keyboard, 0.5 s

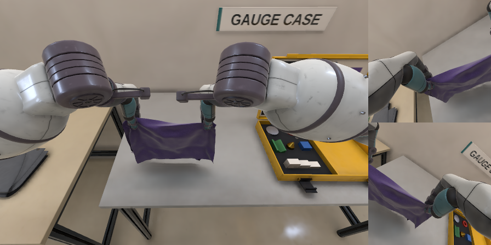R 73 349 359, 1 100 3, -2 -3 100, 0, tips 22 44 154, 30 62 155, 10 59 153. L -159 345 356, -1 100 3, 8 3 -100, 0, tips 22 -47 154, 30 -66 156, 10 -62 155. Base. Head 0 45. Camera 592, 0 70 71, 100 0 0

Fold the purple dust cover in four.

R> a3 f38 w19 k1 L> a4 f37 w19 k1
